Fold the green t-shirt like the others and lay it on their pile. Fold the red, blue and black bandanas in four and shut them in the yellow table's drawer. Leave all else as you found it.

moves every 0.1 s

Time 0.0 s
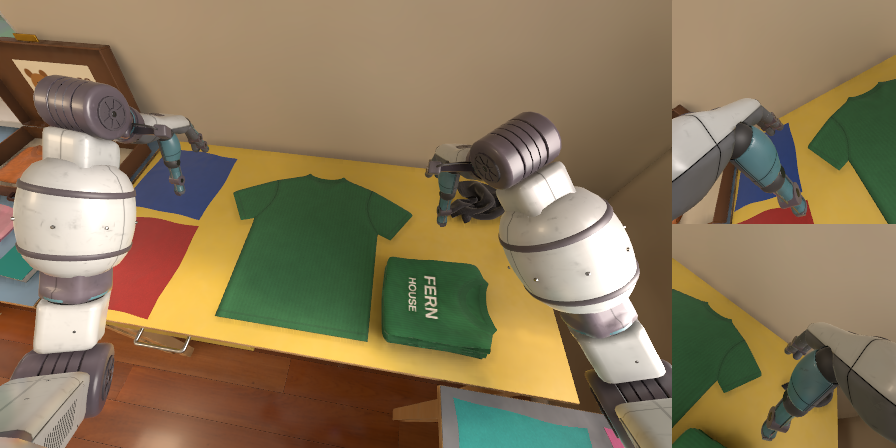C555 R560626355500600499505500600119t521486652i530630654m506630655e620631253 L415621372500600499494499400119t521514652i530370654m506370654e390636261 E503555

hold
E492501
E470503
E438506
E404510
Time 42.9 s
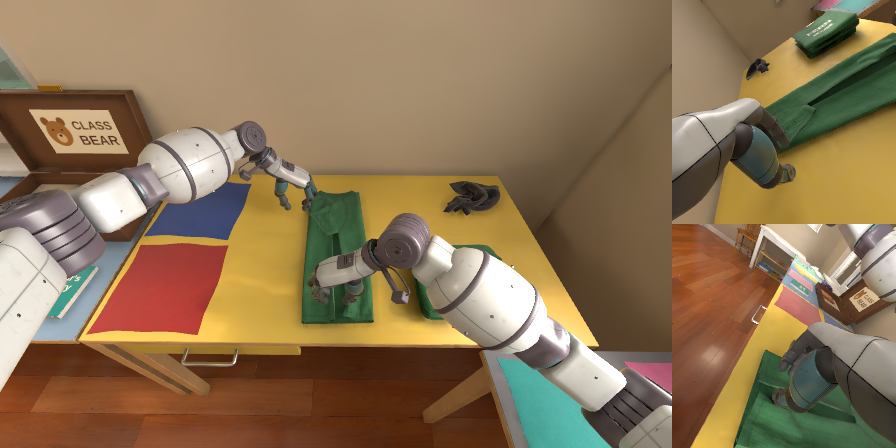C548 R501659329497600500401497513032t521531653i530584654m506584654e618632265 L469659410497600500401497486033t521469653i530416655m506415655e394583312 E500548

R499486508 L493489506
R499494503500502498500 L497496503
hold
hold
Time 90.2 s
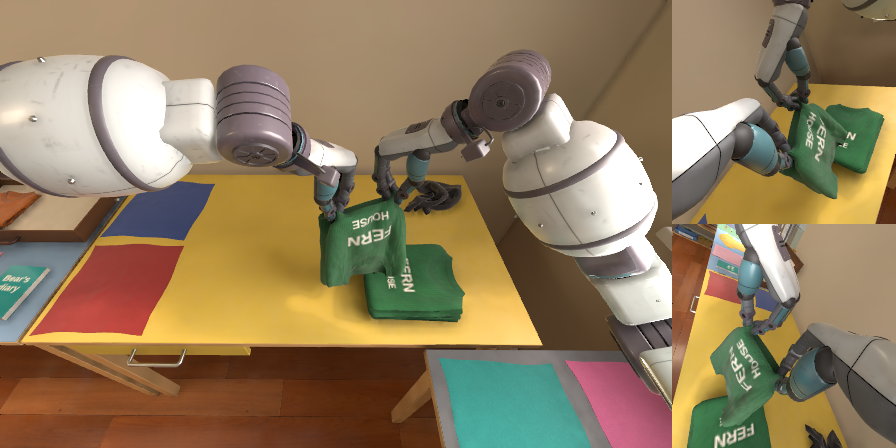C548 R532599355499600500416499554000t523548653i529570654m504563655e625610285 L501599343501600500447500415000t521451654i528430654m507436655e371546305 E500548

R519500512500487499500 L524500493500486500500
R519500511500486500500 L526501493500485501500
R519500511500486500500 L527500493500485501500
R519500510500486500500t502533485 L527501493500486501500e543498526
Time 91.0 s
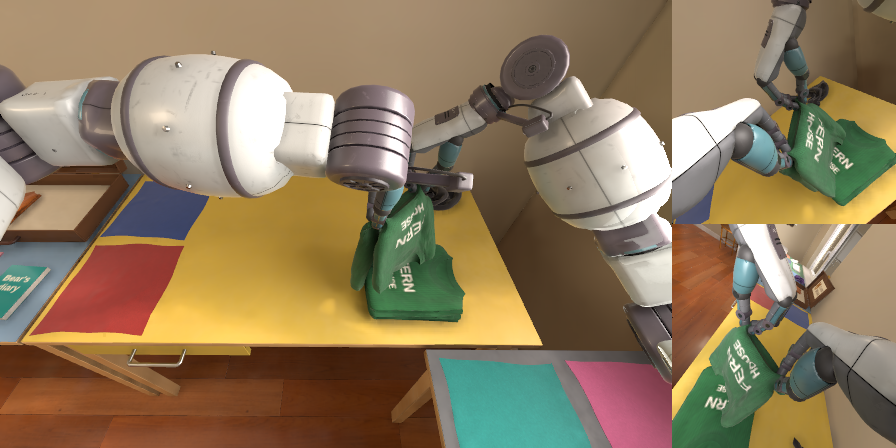C548 R545599361500600500402500519000t524548653i529570654m504562655e628605286 L523599338501600500484500401000t521451654i528431654m507436655e402546324 E500548

R516501503500486499500 L529501493500486501500e548501517
R515501503500486500500 L529502493499486501500e550500515
R514501503500486500500 L529502493499486501500e549491514
R514501503500486500500t501534485e505489505 L529502493500486500500e549480511
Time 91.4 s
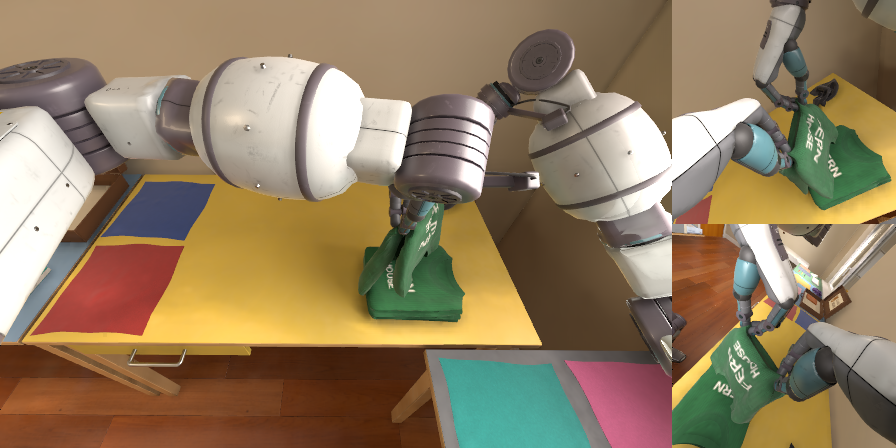C548 R551599362500600500400500500000t525548653i529570654m507562655e629603288 L535599335501600500504500400000t521451654i528431654m507436655e421546330 E500548

R514502502500486500500e510483503 L530502493500486500500e549474509
R514501502500486500500e510482503 L530501493500487500500e549473506
R512503501500486500500e508484504 L530502493500487501500e548475503
R511502501500487499500e509481504 L529502494500487501500e548475501
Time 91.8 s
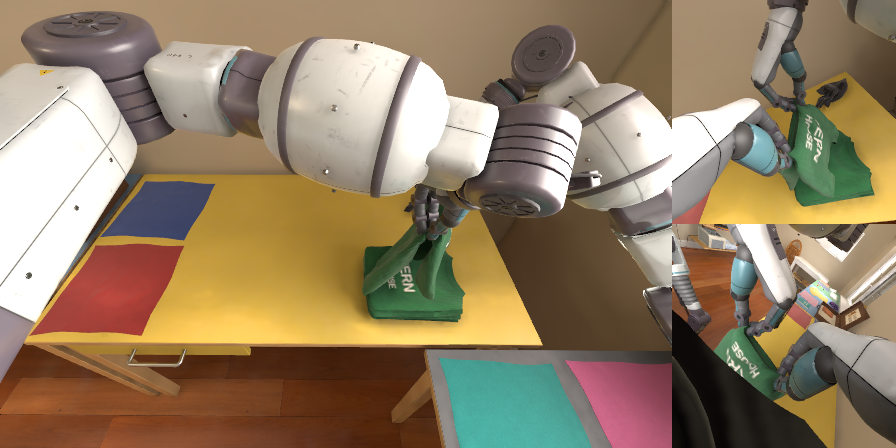C548 R556600363500600500402499480000t525549653i529571654m507562655e632596289 L546600333501600500523500403000t521451654i528431654m507436655e441535333 E500548

R511501502500487499500e511477503 L529502495500487500500e547477499
R511502501500487500500e510478504 L529502494499487500500e544489498
R510502501500487500500e509479503 L529502494500488500500e541500498
R507502501500490500500e507483503 L523502495500490500500e532505498
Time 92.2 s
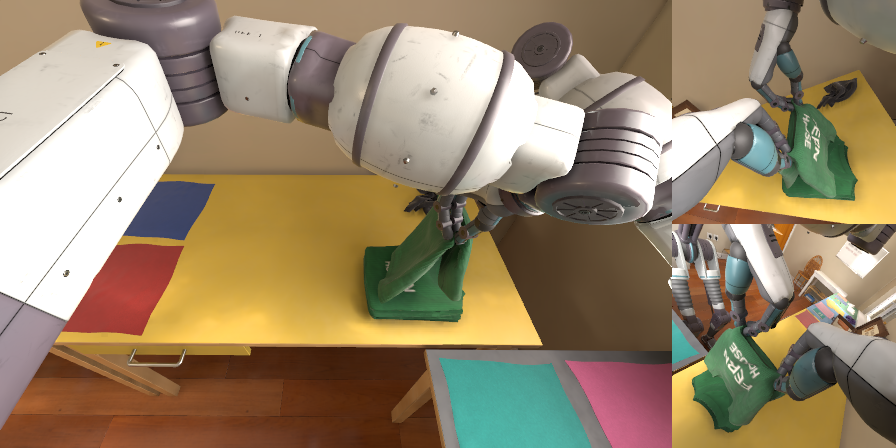C548 R561601363500600500407500463000t525549653i529571654m507562655e636588290 L558601331500600500540500408000t521451654i528431654m507436655e459530333 E500548

R505501501500493500500e504487502 L515501497500494500500
Re502494501 L507500499499497500500
hold
L499501499
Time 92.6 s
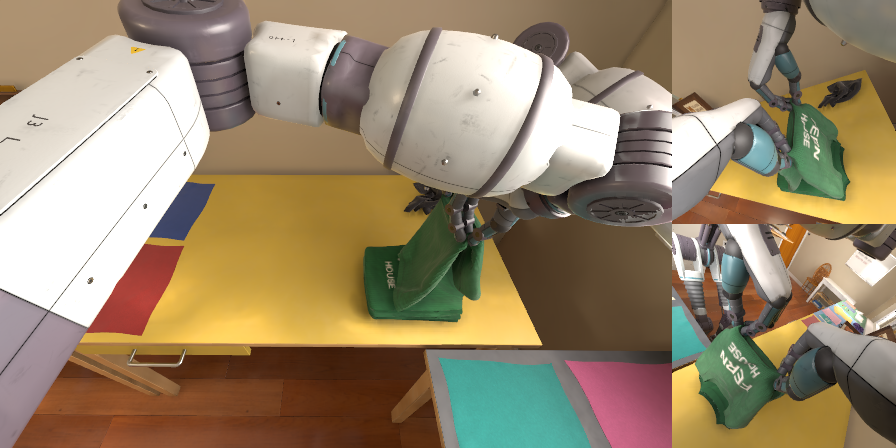C548 R562601363500600500410500457000t525549653i529571654m507562655e638584291 L562601331500600500546500411000t521451654i528431654m507436655e465531332 E500548

hold
hold
hold
hold
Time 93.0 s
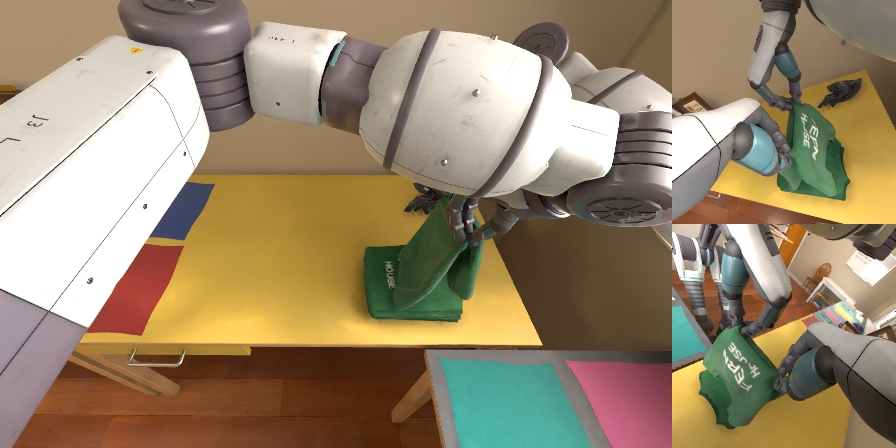C548 R562601363500600500410500457000t525549653i529571654m507562655e638584291 L562601331500600500546500411000t521451654i528431654m507436655e465531332 E500548

hold
hold
hold
hold
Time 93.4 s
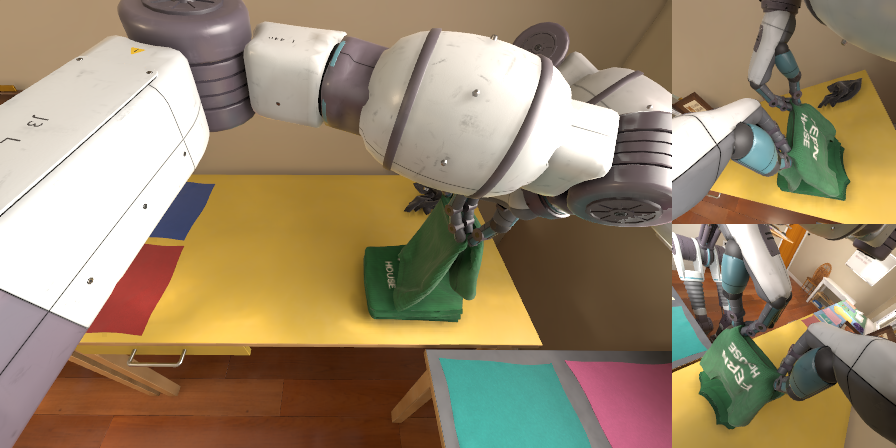C548 R562601363500600500410500457000t525549653i529571654m507562655e638584291 L562601331500600500546500411000t521451654i528431654m507436655e465531332 E500548

hold
hold
hold
hold
